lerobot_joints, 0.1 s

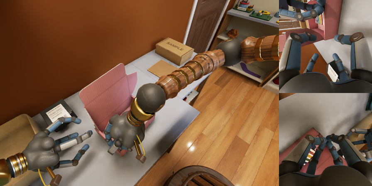R joints 25 55 -96 109 44 -68 67, 569 179 96, 22 45 -86, 91 23 35, 2, tips 0 -7 174, 15 1 179, 1 15 179, -12 4 177. L joints 64 50 -80 78 106 -78 -38, 696 249 113, 5 -85 -53, -73 33 -60, 87, tips 0 54 179, 53 0 179, 0 -53 179, -54 0 179. Torso joints 405. Base. Camera 379 229 623, 44 -46 -77, -73 -68 -1
{"right_j1.pos": 24.9, "right_j2.pos": 54.8, "right_j3.pos": -96.0, "right_j4.pos": 108.9, "right_j5.pos": 43.7, "right_j6.pos": -67.7, "right_j7.pos": 67.4, "right_grip.pos": 1, "right_thumb_x.pos": 0.0, "right_thumb_y.pos": -6.9, "right_thumb_z.pos": 174.2, "right_index_x.pos": 14.9, "right_index_y.pos": 0.9, "right_index_z.pos": 179.2, "right_middle_x.pos": 0.8, "right_middle_y.pos": 15.1, "right_middle_z.pos": 178.9, "right_ring_x.pos": -12.1, "right_ring_y.pos": 3.5, "right_ring_z.pos": 176.7, "left_j1.pos": 63.8, "left_j2.pos": 49.7, "left_j3.pos": -80.5, "left_j4.pos": 77.5, "left_j5.pos": 106.1, "left_j6.pos": -77.7, "left_j7.pos": -38.4, "left_grip.pos": 45, "left_thumb_x.pos": 0.0, "left_thumb_y.pos": 53.6, "left_thumb_z.pos": 179.1, "left_index_x.pos": 53.4, "left_index_y.pos": 0.1, "left_index_z.pos": 178.8, "left_middle_x.pos": -0.1, "left_middle_y.pos": -53.4, "left_middle_z.pos": 178.9, "left_ring_x.pos": -54.0, "left_ring_y.pos": -0.2, "left_ring_z.pos": 178.9, "t1.pos": 405.2, "forward.pos": 0.0, "left.pos": 0.0, "turn_left.pos": 0.0}

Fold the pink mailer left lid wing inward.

{"right_j1.pos": 24.5, "right_j2.pos": 54.4, "right_j3.pos": -96.4, "right_j4.pos": 107.4, "right_j5.pos": 43.6, "right_j6.pos": -67.0, "right_j7.pos": 66.9, "right_grip.pos": 9, "right_thumb_x.pos": 0.0, "right_thumb_y.pos": -23.6, "right_thumb_z.pos": 183.3, "right_index_x.pos": 14.6, "right_index_y.pos": -0.1, "right_index_z.pos": 179.2, "right_middle_x.pos": 0.2, "right_middle_y.pos": 15.1, "right_middle_z.pos": 179.3, "right_ring_x.pos": -16.7, "right_ring_y.pos": -2.5, "right_ring_z.pos": 180.2, "left_j1.pos": 63.6, "left_j2.pos": 49.8, "left_j3.pos": -80.3, "left_j4.pos": 77.4, "left_j5.pos": 106.2, "left_j6.pos": -77.8, "left_j7.pos": -38.4, "left_grip.pos": 45, "left_thumb_x.pos": 0.0, "left_thumb_y.pos": 53.9, "left_thumb_z.pos": 179.3, "left_index_x.pos": 53.3, "left_index_y.pos": 0.1, "left_index_z.pos": 179.1, "left_middle_x.pos": -0.1, "left_middle_y.pos": -53.5, "left_middle_z.pos": 178.8, "left_ring_x.pos": -53.3, "left_ring_y.pos": -0.2, "left_ring_z.pos": 179.4, "t1.pos": 403.8, "forward.pos": 0.1, "left.pos": 0.1, "turn_left.pos": 0.0}
